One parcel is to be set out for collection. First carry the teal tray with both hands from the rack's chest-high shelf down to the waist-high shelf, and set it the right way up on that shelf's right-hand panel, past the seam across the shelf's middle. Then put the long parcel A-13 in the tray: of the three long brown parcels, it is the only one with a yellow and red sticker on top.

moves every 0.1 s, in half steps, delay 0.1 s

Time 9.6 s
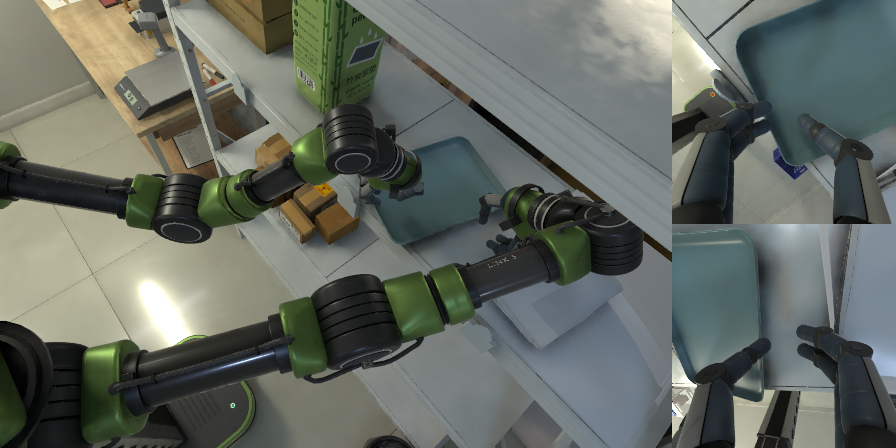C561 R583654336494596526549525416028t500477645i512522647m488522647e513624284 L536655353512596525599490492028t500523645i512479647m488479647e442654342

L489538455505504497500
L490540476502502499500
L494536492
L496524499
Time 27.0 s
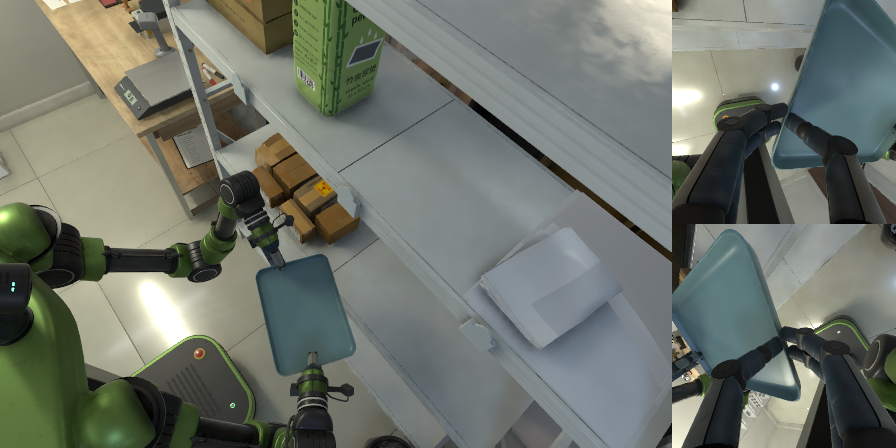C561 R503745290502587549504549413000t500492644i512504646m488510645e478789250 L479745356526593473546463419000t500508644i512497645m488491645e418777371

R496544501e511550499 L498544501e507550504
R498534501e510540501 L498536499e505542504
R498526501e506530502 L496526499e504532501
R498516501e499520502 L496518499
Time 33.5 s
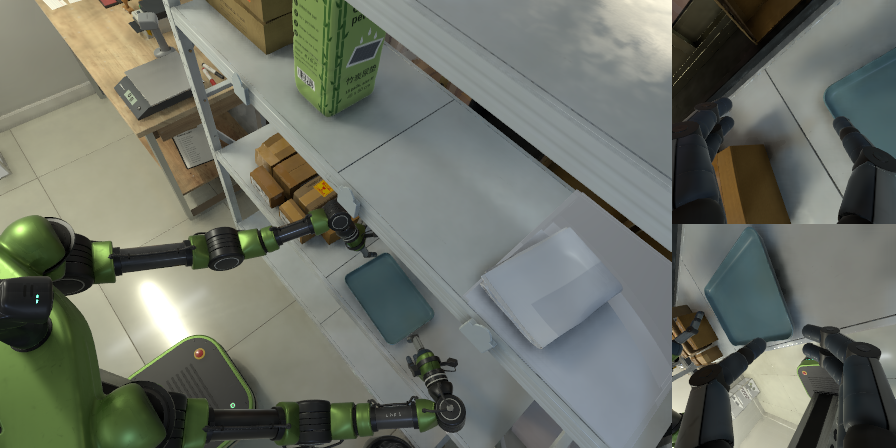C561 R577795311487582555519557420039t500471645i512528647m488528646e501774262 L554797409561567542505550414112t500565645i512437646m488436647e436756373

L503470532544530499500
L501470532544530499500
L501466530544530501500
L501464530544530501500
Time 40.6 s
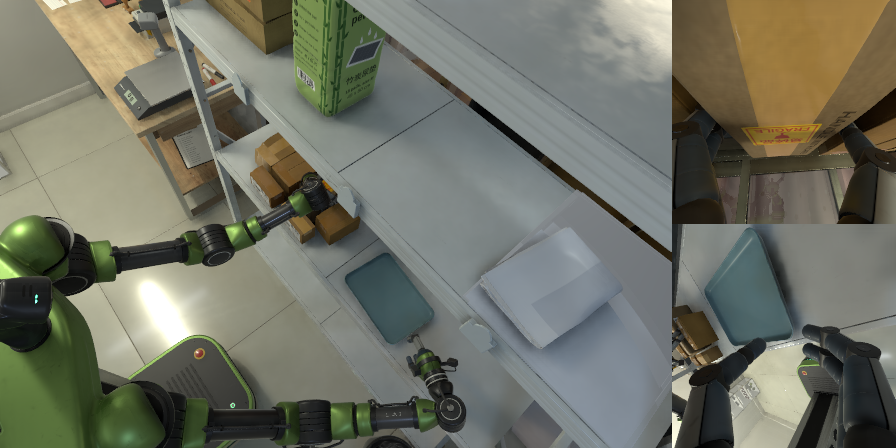C561 R577795311487582555519557420039t500471645i512528647m488528646e502773262 L511800457535584541437488577114t500568644i512437647m488436647e426769382

hold
Lt500497502i500499500
Lt500497501i500508500m500508500
L498506499t500494502i500503501m500502501
Lt500482503i500511502m500510502
Lt500467503i500520503m500518503
Lt500458501i500530502m500528502
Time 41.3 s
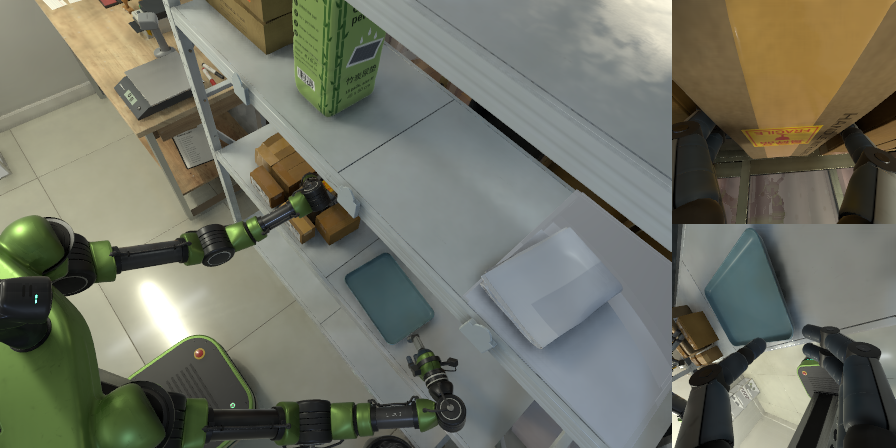C561 R577795311487582555519557420039t500471645i512528647m488528646e502773262 L511801457534584542437488577112t500567645i512438647m488439647e426769382

L499506498m500529501
Lt500464500i500533501m500531501
Lt500465501
hold
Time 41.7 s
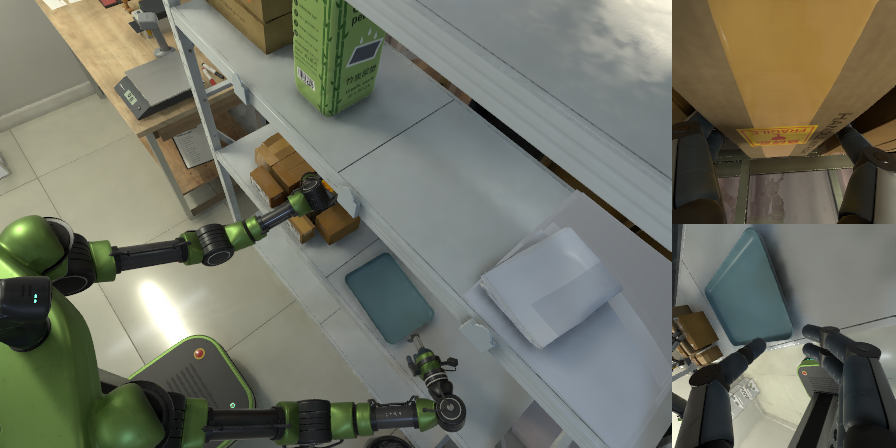C561 R577795311487582555519557420039t500471645i512528647m488528646e502773263 L511801457535584541437489577107t500561645i512437647m488438647e426769382

hold
L499496496
L499478496
L499450496
L499414498
R494496498 L501380496501502498500
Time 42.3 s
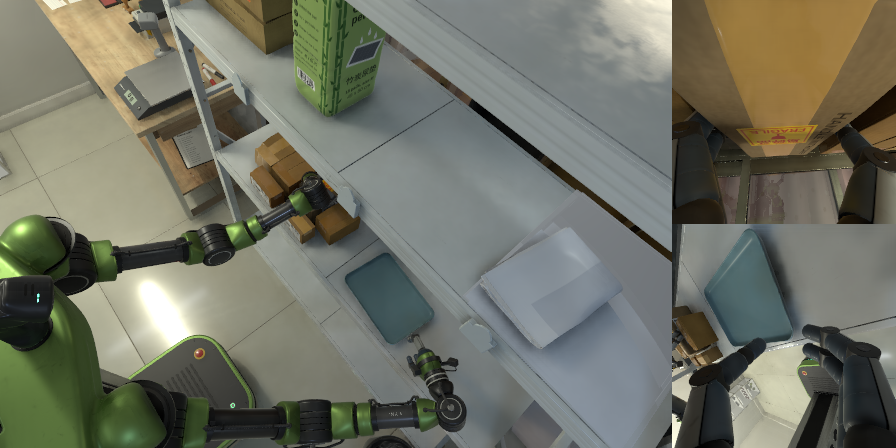C561 R577795311487582555518557420039t500471645i512528647m488528646e502773262 L512796457535585541437489577106t500561645i512437647m488438647e427768382

L502364492500506500500
L520372483500516500500
L541398469500530500500
L561434450500540500500
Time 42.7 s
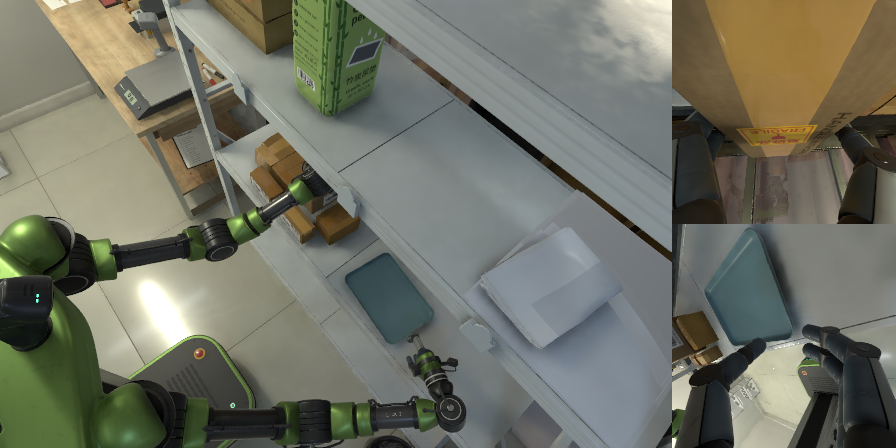C561 R577795311487582555519557420039t500471645i512528647m488528646e502773262 L514777455537585538443489581106t500561645i512437647m488438647e430761383

L572460434501548498500
L576478423501550498500
L576488414501550498500
R496496501 L574492407501550498500
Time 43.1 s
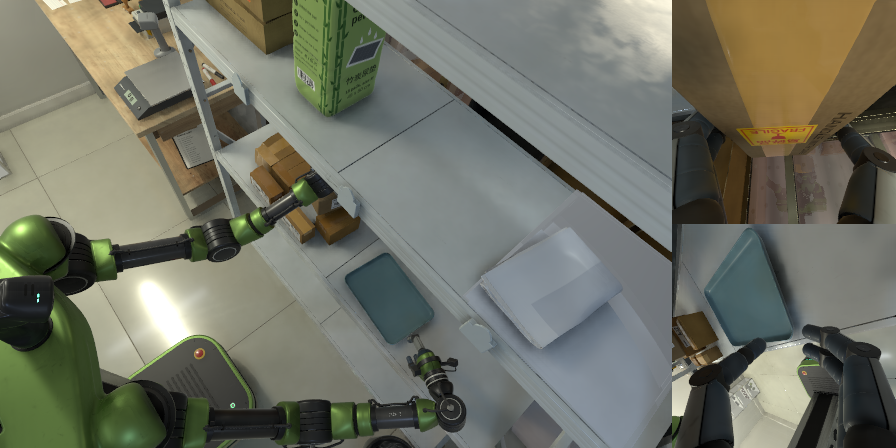C561 R577795311487582555519557420039t500471645i512528647m488528646e502773262 L526773445545585528463489592106t500561645i512437647m488438647e432759381

L571494404501550498500
L567494403501552498500
L562494406501552498500
L558494405501552498500
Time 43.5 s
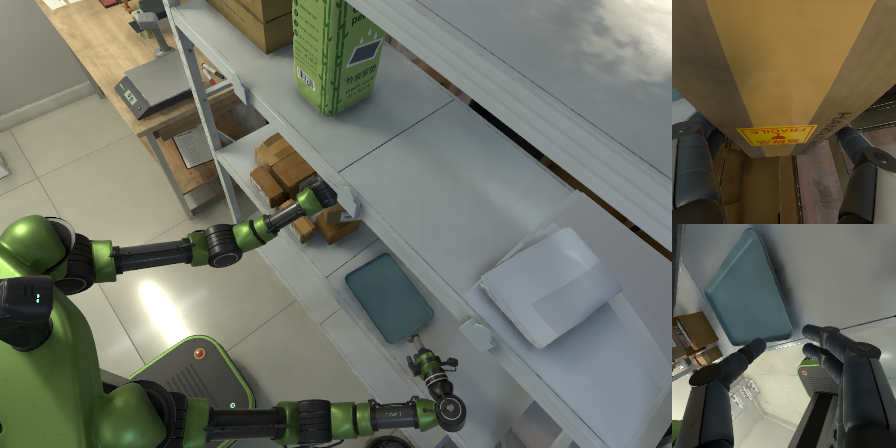C561 R577795311487582555519557420039t500471645i512528647m488528646e502773262 L538772430551585515490488599106t500561645i512437647m488438647e434758376

L554496404500550500500
L553498401498550499500
L550500398498550499500
L546504395499552498500
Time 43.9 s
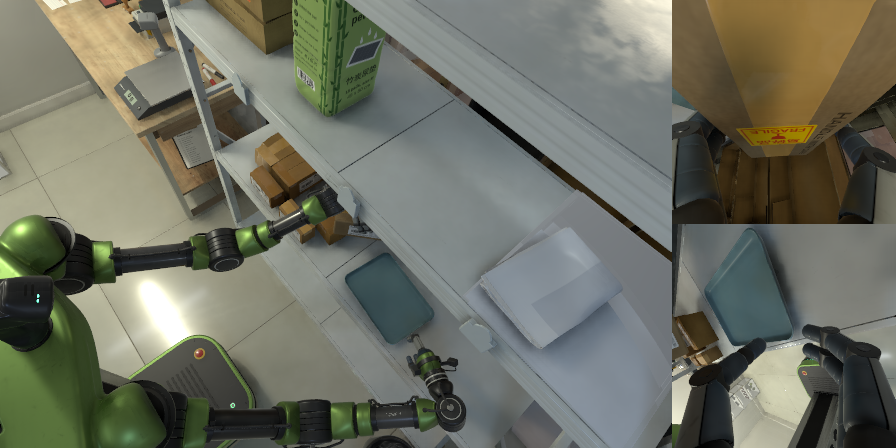C561 R577795311487582555519557420039t500471645i512528647m488528646e502773262 L549773412553585498521489597106t500561645i512437647m488438647e437756372

L546510391501552498500
L541520387501552498500
L537532384498550499500
L532542380498550499500
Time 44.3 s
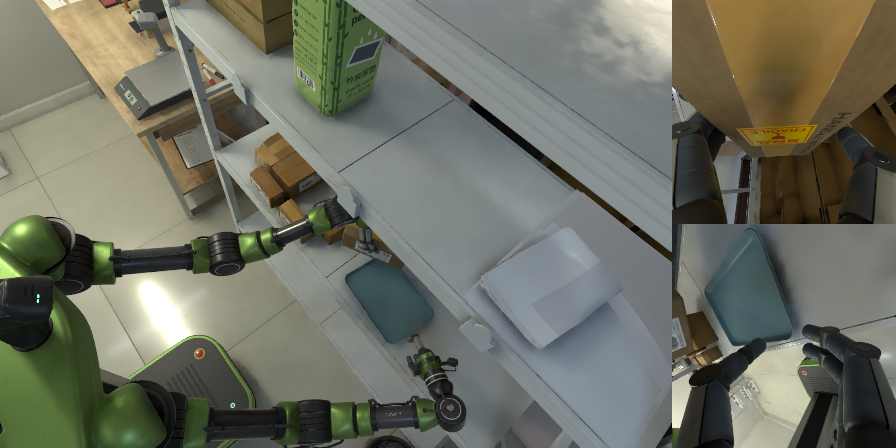C561 R577795311487582555519557420039t500471645i512528647m488528646e502773262 L556776396551585485545489589106t500561645i512437647m488438647e438755368

L526548380498548499500
L521550383499544498500
L514548391499540498500
L509542402499534498500
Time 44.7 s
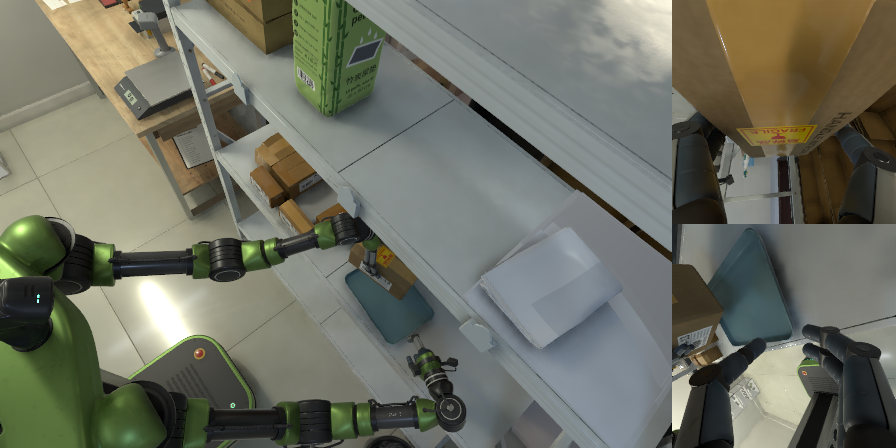C561 R577795311487582555519557420039t500471645i512528647m488528646e502773262 L561784377545585472566489574106t500561645i512437647m488438647e440754363

L503534415501530498500
L501526429500524500500
L498520445500520500500
L497512461
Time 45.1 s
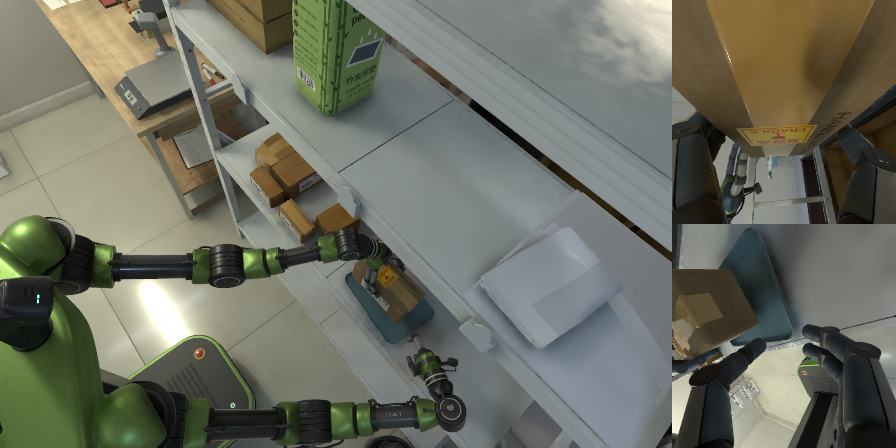C561 R577795311487582555519557420039t500471645i512528647m488528646e502773262 L562790364540585465577489562106t500561645i512437647m488438647e440755359

hold
L495498490
hold
hold
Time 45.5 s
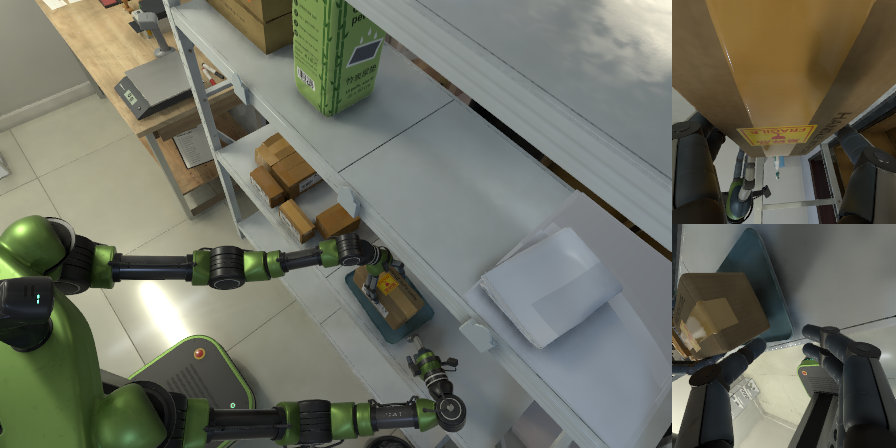C561 R577795311487582555519557420039t500471645i512528647m488528646e502773263 L563792360539585463580489559106t500561645i512437647m488438647e441754358

hold
hold
hold
L491492502i500535501
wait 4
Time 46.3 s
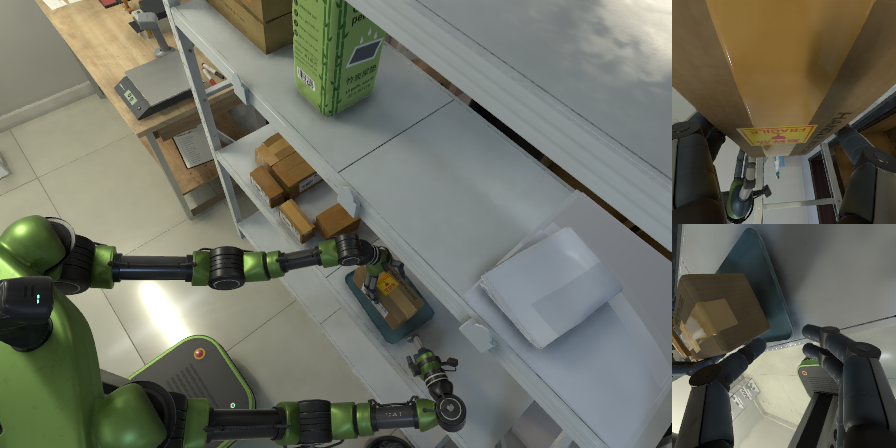C561 R577795311487582555519557420039t500471645i512528647m488528646e502773262 L562792360539585463580489559106t500561645i512437647m488438647e440755358

L494508500
L494522500
L494532500
L496532501
L496526501
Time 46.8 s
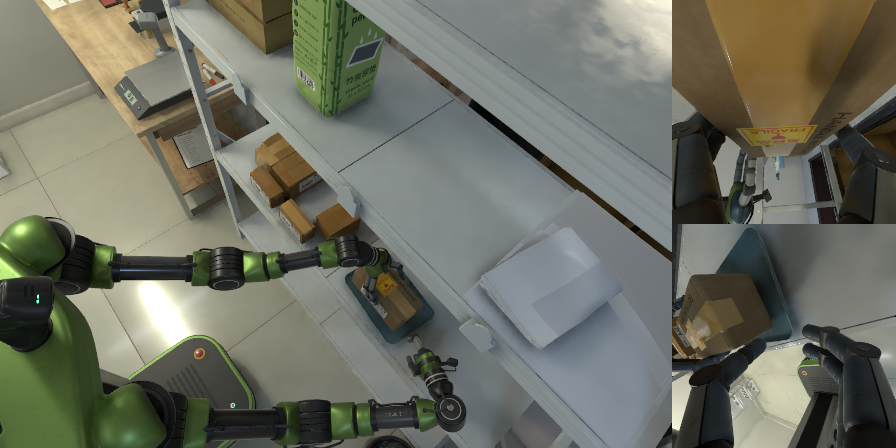C561 R577795311487582555519557420039t500471645i512528647m488528646e502773262 L562795360539585463580489559106t500561645i512437647m488438647e440756358

L494520500
L494510500
hold
hold
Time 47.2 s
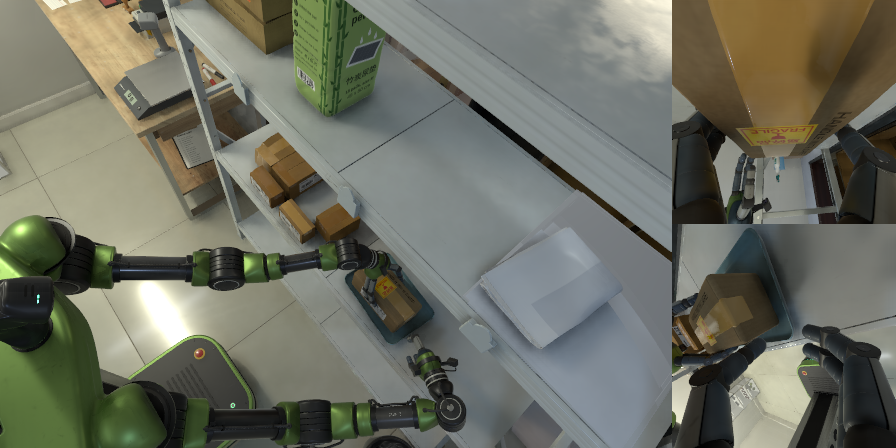C561 R577795311487582555519557420039t500471645i512528647m488528646e502773262 L562800360539584463580489559106t500561645i512437647m488438647e440756358

L494498500500502500500
hold
hold
hold
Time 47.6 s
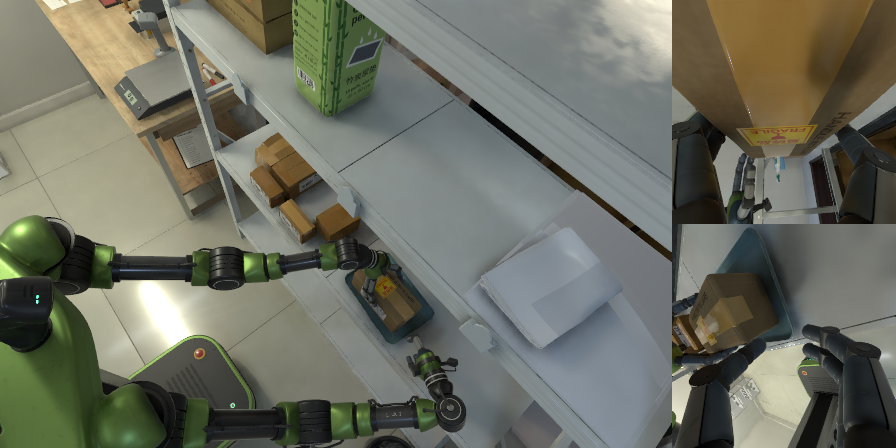C561 R577795311487582555519557420039t500471645i512528647m488528646e502773262 L562800360539584463580489559108t500562645i512436647m488437647e440756358

hold
L494500498t500483502i500518502m500515502
Lt500499500i500500501m500500501
L494498498t500501500i500498500m500498500
Lt500503500i500498500m500498500
L494496498t500503500i500497500m500497500
L496492499t500509501i500493500m500492500
R495496494 L496480501t500513500i500492500m500492500
R493496488 L496464501t500511500i500495500
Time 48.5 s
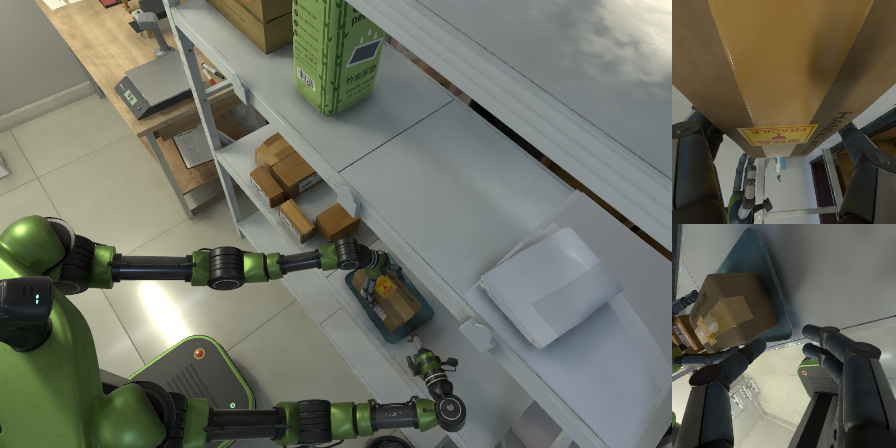C561 R577795311487582555519557420039t500471645i512528647m488528646e502773263 L562799360538584463580489558123t500569645i512429647m488430647e440755358

R492494477 L494442500t500504500
R490494470 L490426499
R488492463 L469420493t500498501m500499500
R487492459 L446422486
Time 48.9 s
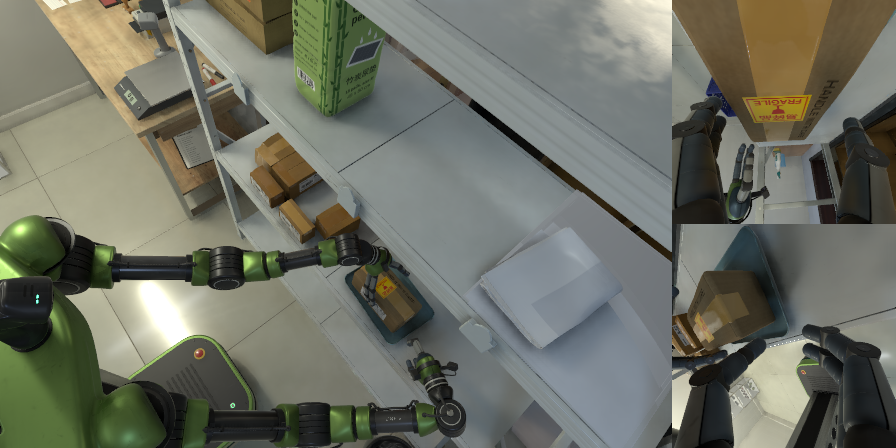C561 R576794308487582555519557420039t500471645i512528647m488528646e501774261 L562791360539584463580489558126t500576645i512426647m488427647e440755358

R487490459 L424436481t500499500
R487490459 L415448478
R487490459 L418462479
R488492463 L426470482
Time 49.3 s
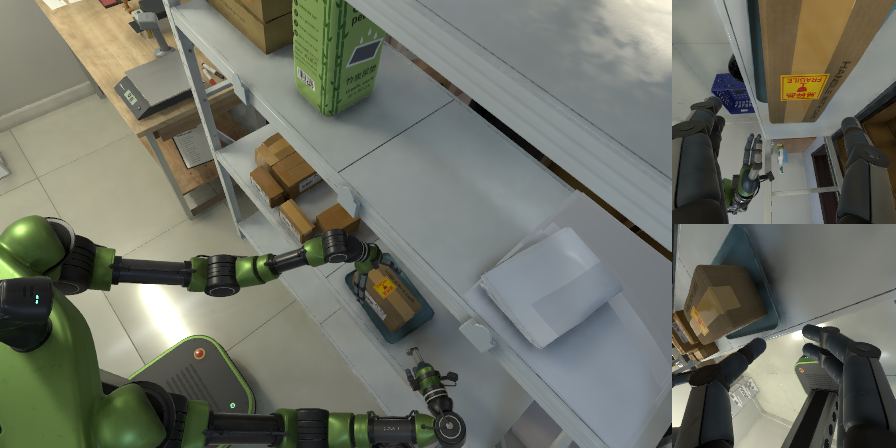C561 R575793301487582555519557420039t500471645i512528647m488528646e500776258 L551781357539584463580488559126t500575645i512426647m488426647e436766356

R489494467 L440476486
R492494472 L452482487
R492494477 L469486493
R493494483
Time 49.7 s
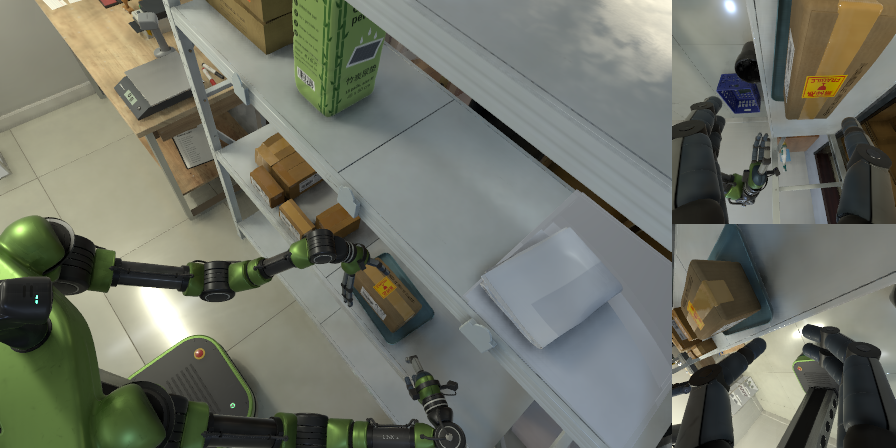C561 R573793295487582555519557420039t500471645i512528647m488528646e499777255 L542777354539584463580489559126t500575645i512426647m488426647e431775355

R495496488
hold
hold
hold
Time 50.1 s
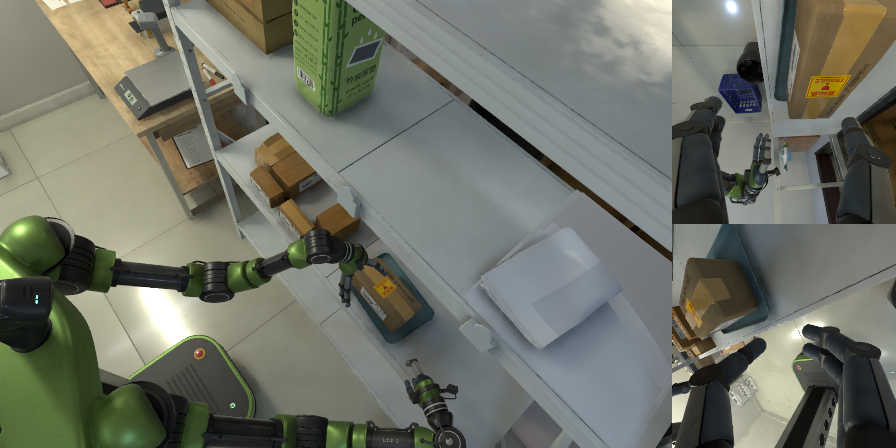C561 R573792294487582555519557420039t500471645i512528647m488528646e499777254 L541777354539584463580489558126t500575645i512426647m488426647e431775355

hold
hold
hold
L498500499
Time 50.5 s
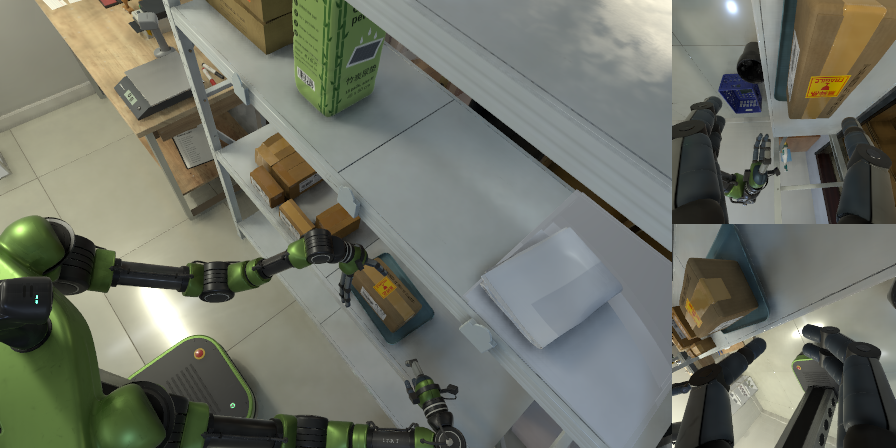C561 R573792294487582555519557420039t500471645i512528647m488528646e499777254 L541777354539584463580489558126t500575645i512426647m488426647e431775355

hold
hold
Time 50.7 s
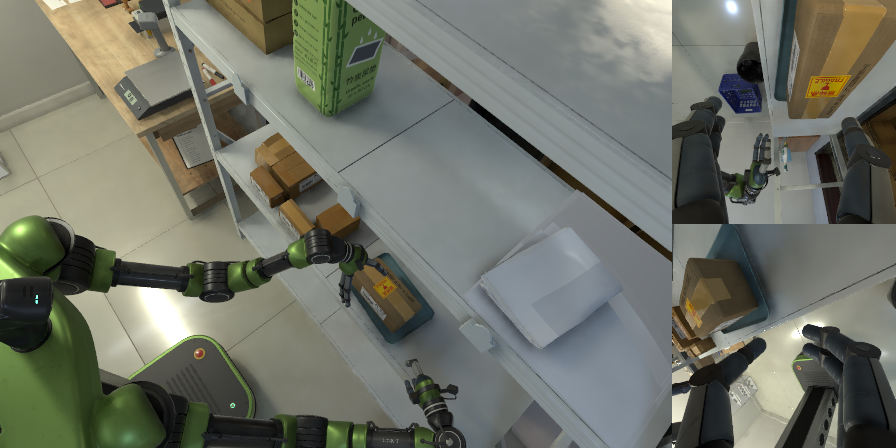C561 R573792294487582555519557420039t500471645i512528647m488528646e499777254 L541777354539584463580489558126t500575645i512426647m488426647e431775355

hold
hold
hold
hold
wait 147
done
